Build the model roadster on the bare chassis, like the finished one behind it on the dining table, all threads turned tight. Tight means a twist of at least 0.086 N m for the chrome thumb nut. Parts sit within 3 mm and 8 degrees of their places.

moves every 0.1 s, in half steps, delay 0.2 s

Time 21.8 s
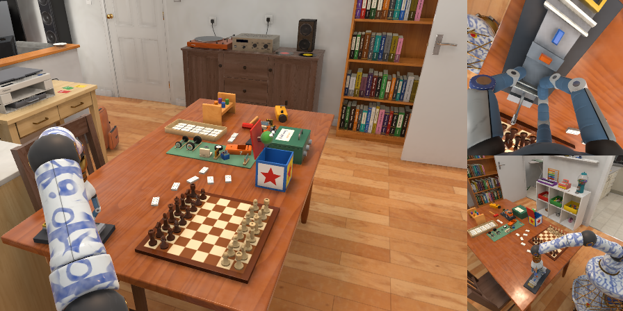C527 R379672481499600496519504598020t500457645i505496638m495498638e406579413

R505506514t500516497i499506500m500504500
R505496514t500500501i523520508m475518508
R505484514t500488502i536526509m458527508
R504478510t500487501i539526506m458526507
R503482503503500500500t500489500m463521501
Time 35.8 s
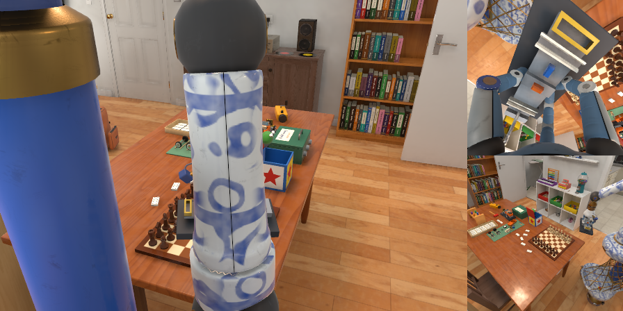C527 R495612414500600500486500599034t500461647i510515641m489515642e498509343

B474458532
B475459531
B476460530
B477462529
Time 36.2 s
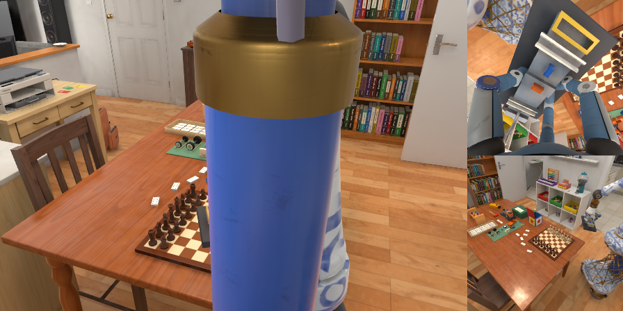C527 R507612410500600500477500597034t500461647i510515641m489515642e518509341

B478464528
B479466526
B480468524
B482471522
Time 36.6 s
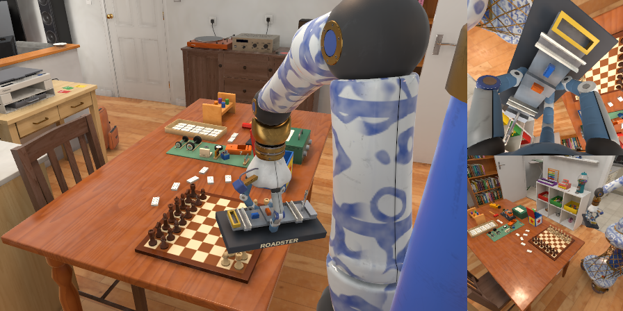C527 R518612408500600500468500595034t500461647i510515641m489515642e535509340

B484474520
B486478518
B488481515
B490484512
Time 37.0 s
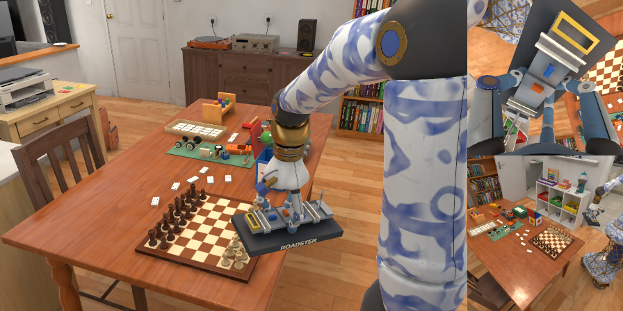C527 R525612408500600500463500593034t500461647i510515641m489515642e544509340

B492487510
B494490507
B496494504
hold
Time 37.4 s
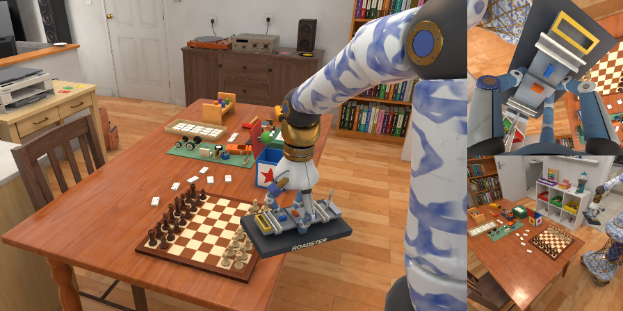C527 R529612407500600500460500591034t500461647i510515641m489515642e552509340

hold
hold
hold
hold
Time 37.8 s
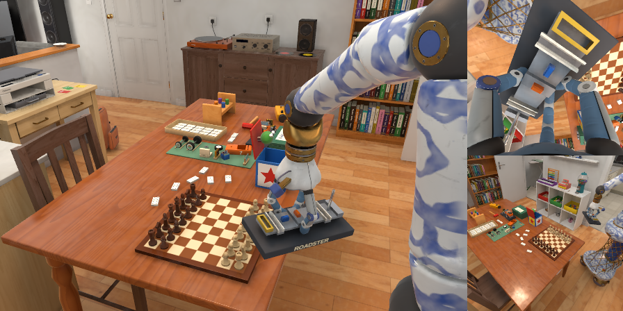C527 R530612407500600500459500591034t500461647i510515641m489515642e553509340

B500499500
B501496501
B502493502
B503489503
B504484504
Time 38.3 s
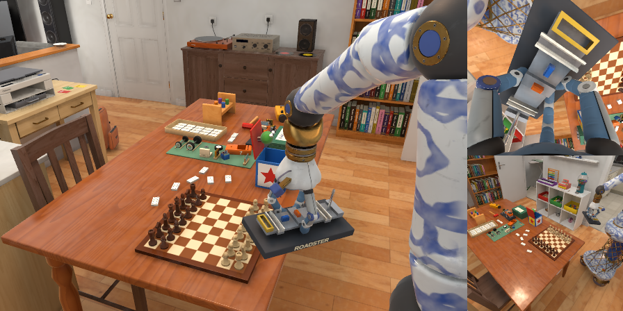C527 R530612408500600500459500591034t500461647i510515641m489515642e554509342

B505480505
B507477506
B508473506
B508469507
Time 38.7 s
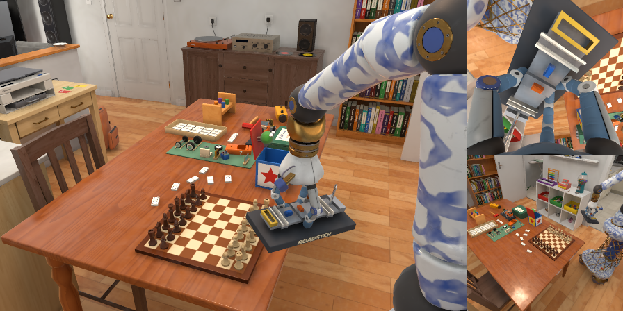C527 R534612414500600500458500591034t500461647i510515641m489515642e559509349

B509466509
B510463510
B511460510
B512456510
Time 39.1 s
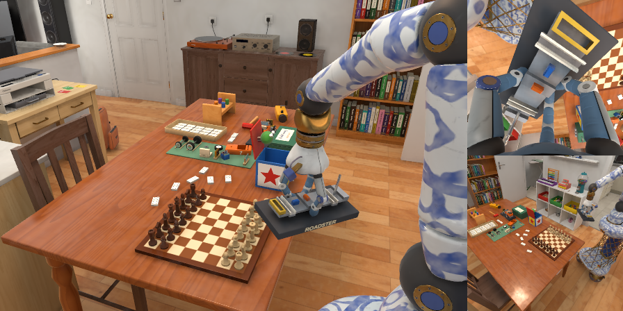C527 R539612425500600500456500590034t500461647i510515641m489515642e566509362

B513453512
B514450513
B515447513
B516444513
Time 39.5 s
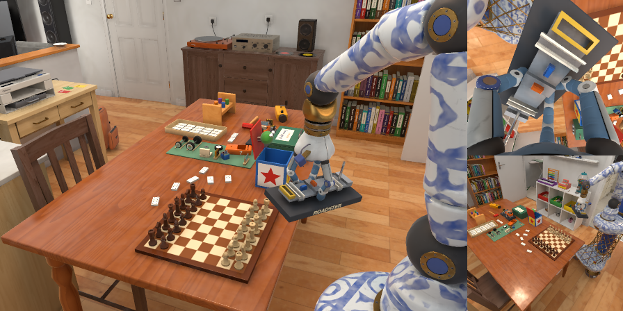C527 R545612439500600500453500588034t500461647i510515641m489515642e573509375

B516443514
B517440515
B517438516
B518436516
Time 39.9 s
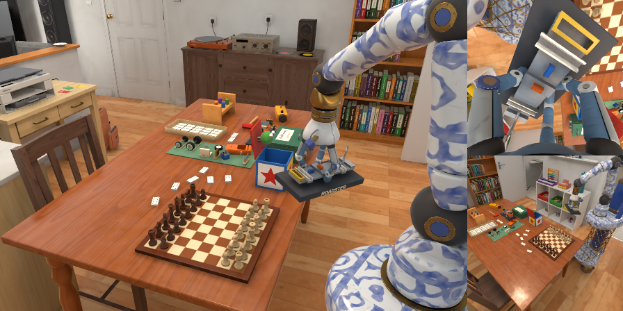C527 R554612460500600500449500586034t500461647i510515641m489515642e584509396

B518435516
B519434516
B519432517
B519431517
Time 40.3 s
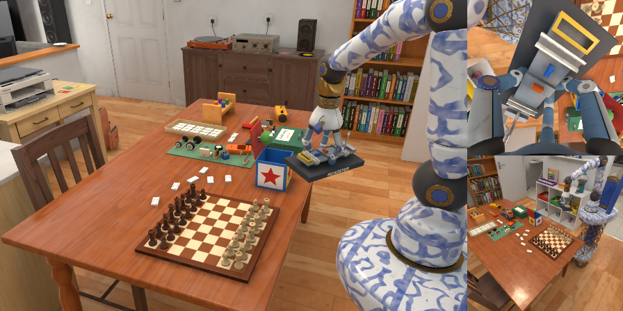C527 R563612487500600500445500583034t500461647i510515641m489515642e599509429

B520430517
B520430518
B520429518
B520429518
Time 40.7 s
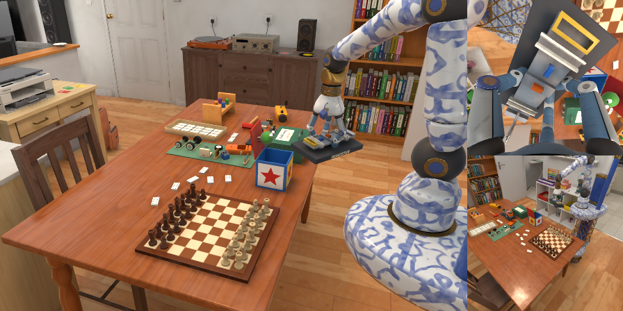C527 R571612514500600500440500580034t500461647i510515641m489515642e610509457

B520429517
B520430517
B520431517
B520431518
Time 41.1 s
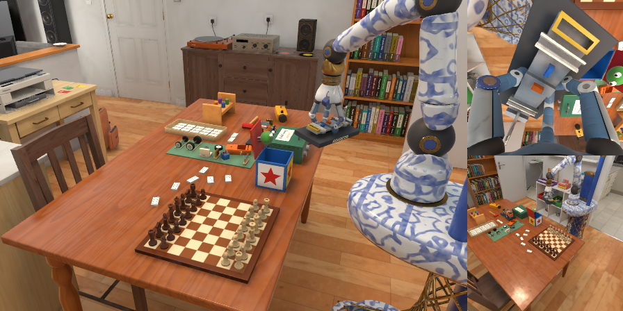C527 R577612541500600500436500577034t500461647i510515641m489515642e619509487

B519432517
B519433517
B518434516
B518436516
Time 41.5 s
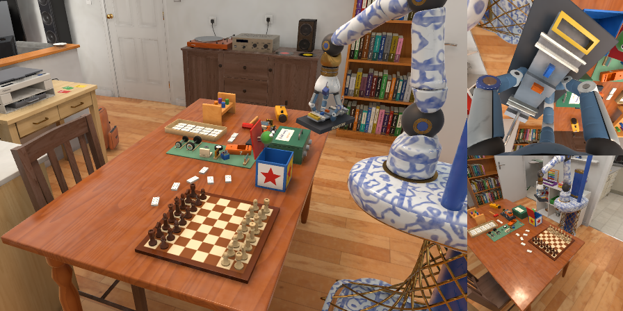C527 R582612569500600500432500573034t500461647i510515641m489515642e626509516

B517438515
B517440515
B516442515
B516444514
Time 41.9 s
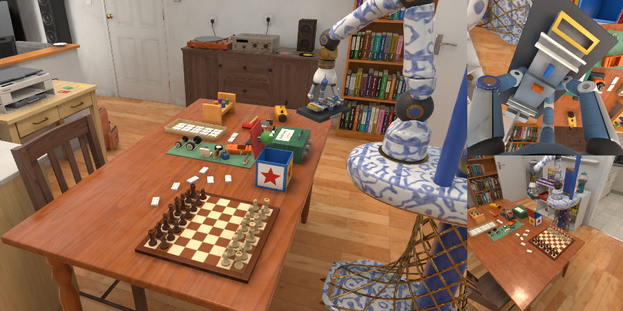C527 R585612591500600500429500570034t500461647i510515641m489515642e631509537

B515447513
B514450512
B513453512
B512456511
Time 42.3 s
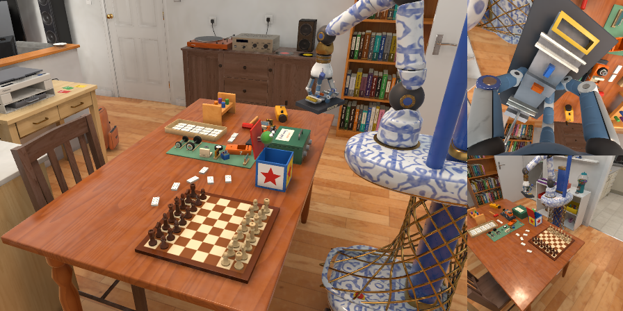C527 R586612616500600500425500567034t500461647i510515641m489515642e636509567

B511458510
B510462509
B510465509
B509469508
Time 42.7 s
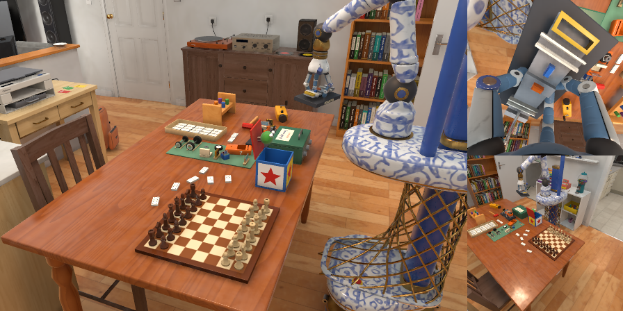C527 R587612631500600500423500564034t500461647i510515641m489515642e637509581

B507473507
B506476506
B505480505
B505484504
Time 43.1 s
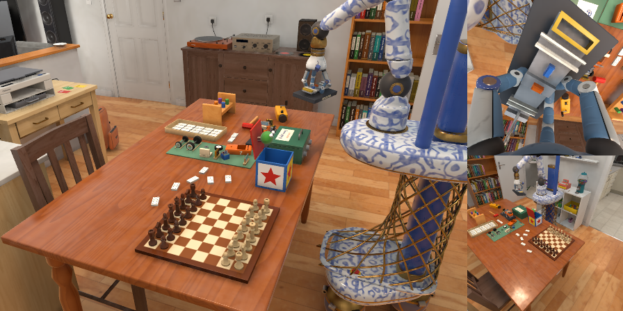C527 R587612645500600500422500562034t500461647i510515641m489515642e639509597

B504488503
B502492502
B501496501
hold
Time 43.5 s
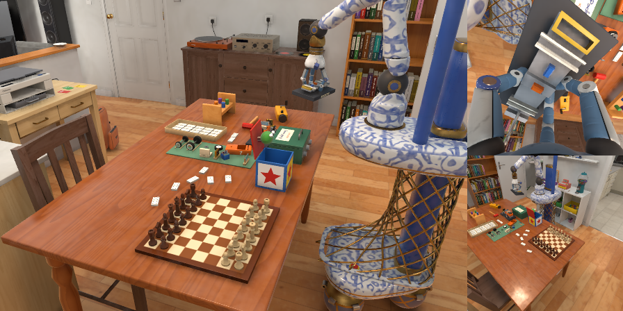C527 R587612651500600500421500561034t500461647i510515641m489515642e639509603

hold
hold
hold
hold
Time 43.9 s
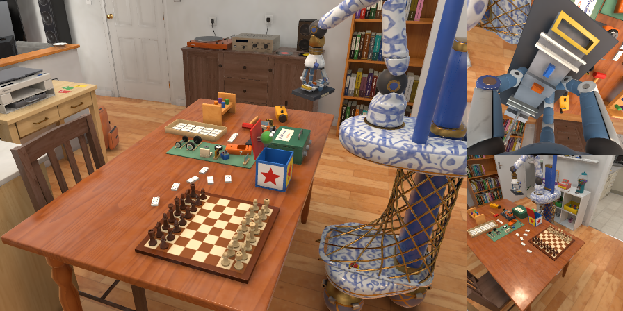C527 R587612651500600500421500561034t500461647i510515641m489515642e639509603

R502492510
R504492520
R506494535500498497500
R509494548500496497500
R511496563500494497500
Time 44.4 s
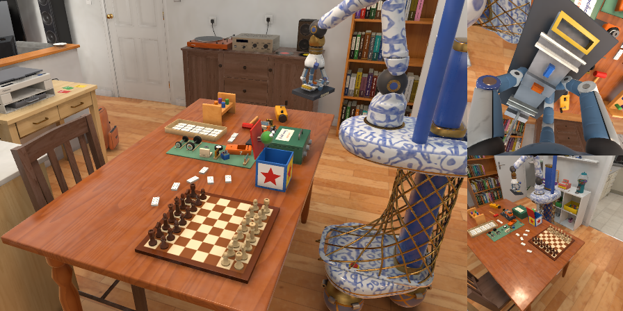C527 R588612654500600500421500561034t500461647i510515641m489515642e637509605

R513494579501492496500
R514496590501490496500
R514498595501490496500
R516498597502490494500
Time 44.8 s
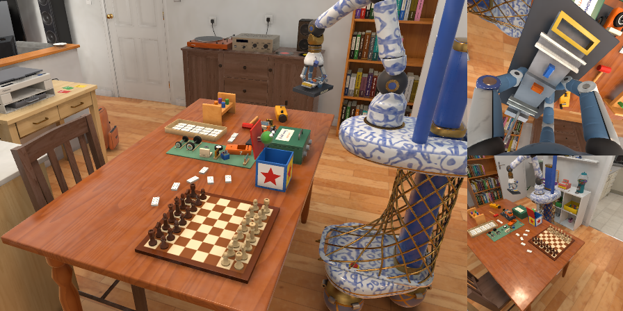C527 R590613670502600499418502557034t500461647i509515641m489515642e628513612

R516500597501488493500
R514512593502488494500
R515530586502488494500
R512554564502488494500
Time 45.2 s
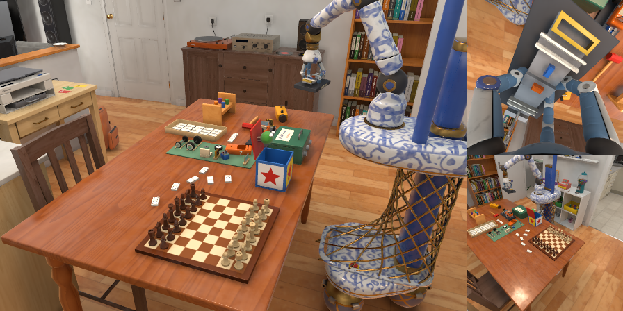C527 R594615691506600499413506549034t500461647i509515641m489515642e618520625

R507574541501488496500
R503584518501488496500
R500588506504490496500
R500590497504492496500
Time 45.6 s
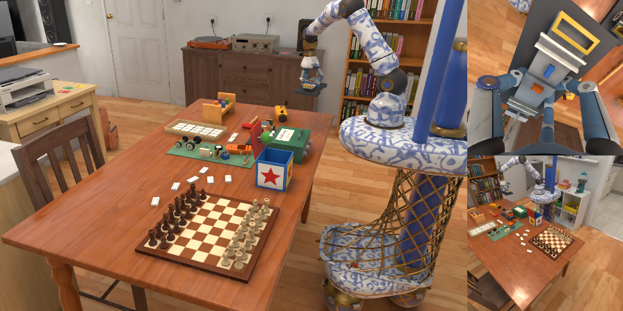C527 R596627704509600499410508542034t500461647i509515641m489516642e613528635

R498590496503492497500
R498588496e472546526
R500580497501498499500e472548526
R501566496e480540522
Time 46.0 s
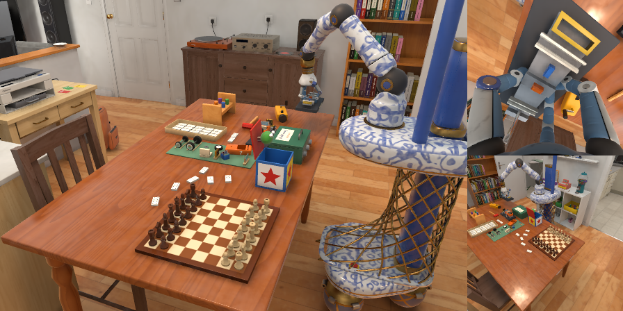C527 R596652705512599501407510535034t500461647i509515641m489516642e606540643

R503554497e487534521
R501538499e490526515
R499524499e492520509
R500514497e495514506
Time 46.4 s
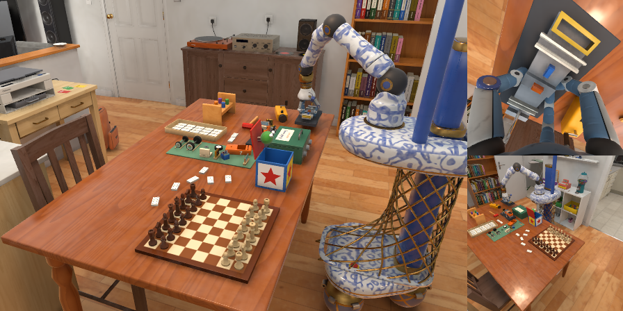C527 R596667704512599502407511534034t500461647i509515641m489516642e603547648

R500506497e497506503
R501498499e497504503
Re499500499
hold
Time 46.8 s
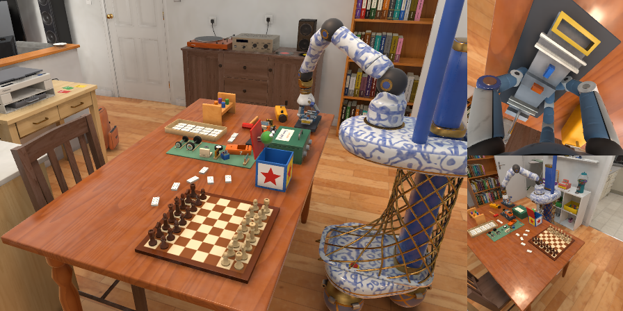C527 R596673704512599502407511535034t500461647i509515641m489516642e602551650

hold
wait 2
R500490497
hold
R501490499
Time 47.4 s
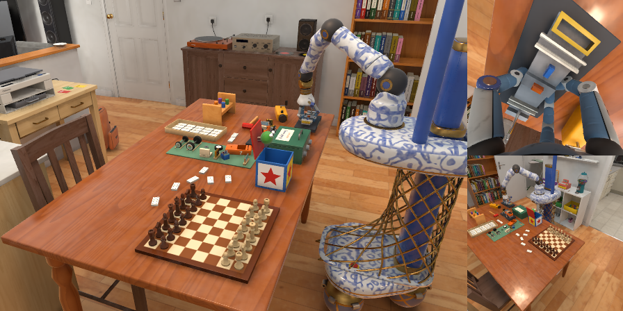C527 R596673704512599502407511535034t500461647i509515641m489516642e602551650

hold
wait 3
R500496500
R500500500
R500502497
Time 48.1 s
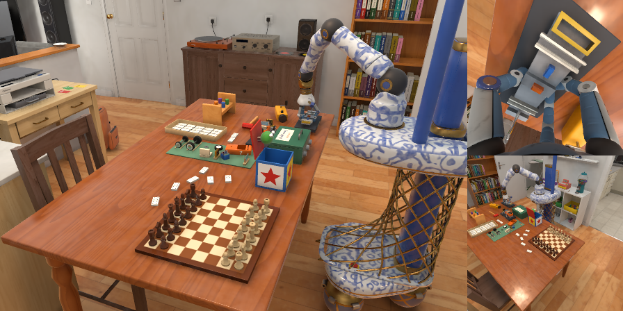C527 R596673704512599502407510535034t500461647i509515641m489516642e602551650

R500502497
R501500499
R500500500
R500500500
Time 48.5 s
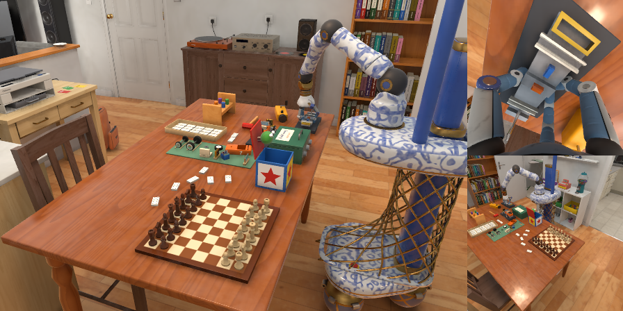C527 R596676704512599502407511535034t500461647i509515641m489516642e601552650

R501504499
R500492500
hold
hold
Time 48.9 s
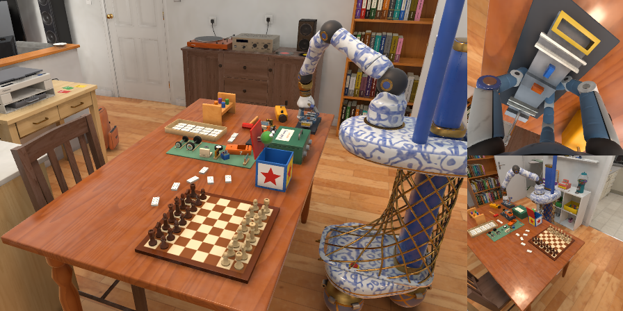C527 R596676704512599502407511535034t500462647i509515641m489516642e601553650

R501492499
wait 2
R501500499i487486491m513485490
Rt500523493i494489496m507489495
Rt500505499i512500504m489500503
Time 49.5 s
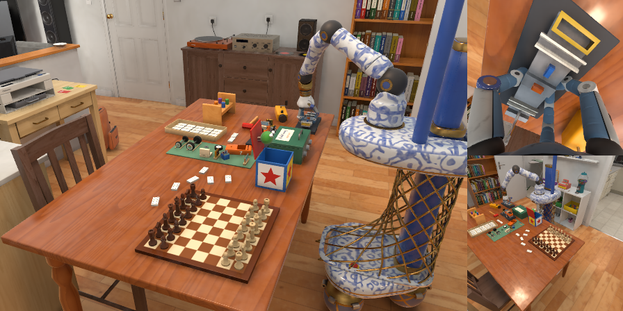C527 R596676704512599502407511535034t500462647i509515641m489516642e601553650

Rt500489500i530511506m471510505
Rt500486500i535513506m466512505
Rt500486500i539515504m465513503
Rt500494500i537512502m473509500
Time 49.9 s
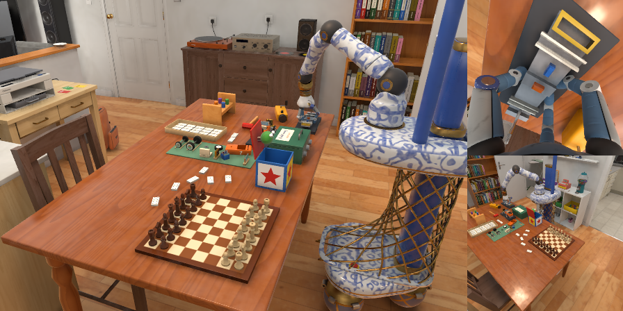C527 R596675705512599502407510535059t500453647i521519643m471522646e601552650

Rt500499500i535513500m487503499
R498510496499500499500i534512500m501498500
R497508495t500501500i531512500m507497501
R497504495i527511499m507497501
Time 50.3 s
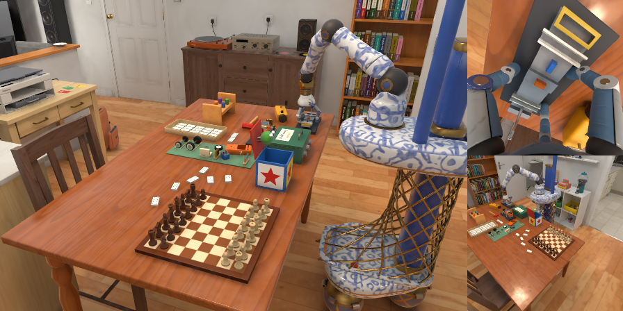C527 R596674705511599502407510535091t500447647i539524644m447530646e602552650

R497492495m504498500
R498476496i512506499
R500460497i489496503
R500452500i480492503
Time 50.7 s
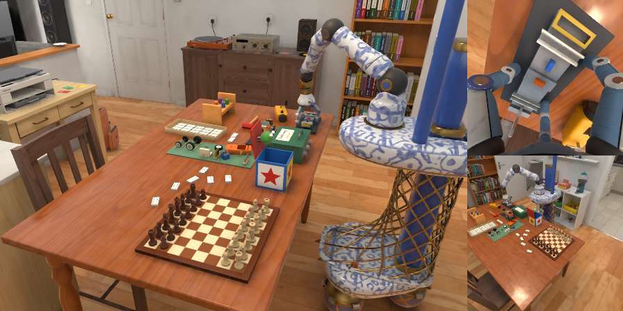C527 R596672704511599501407510535105t500448647i568535644m454526647e603550649

R499466501i481492502
Ri488495500
R500498500
hold
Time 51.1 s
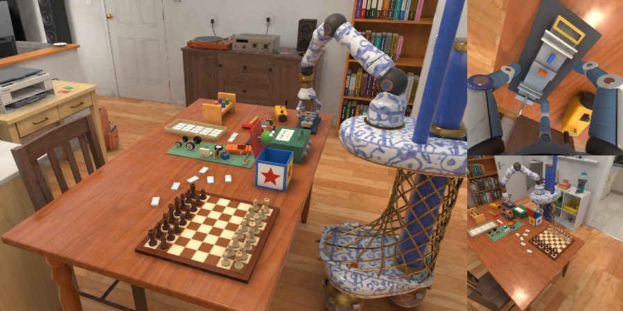C527 R596665704512599502407511535090t500448647i547527646m455526647e604546647

hold
hold
hold
R499502501
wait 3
